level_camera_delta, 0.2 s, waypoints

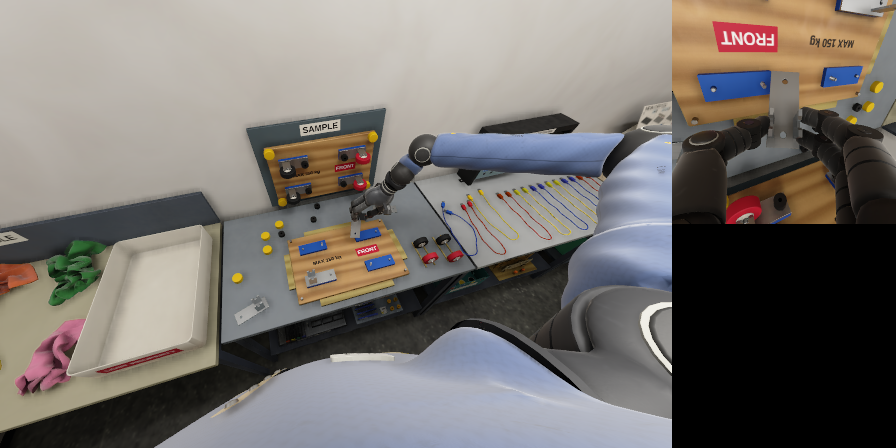R 101 711 591, -43 90 8, -89 -40 -23, 29, tips 0 -26 176, 15 26 178, -15 26 178. Camera 865, 0 79 61, 100 0 0

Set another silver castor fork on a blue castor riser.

R529520503464553507486t500523491i500480493m500481493
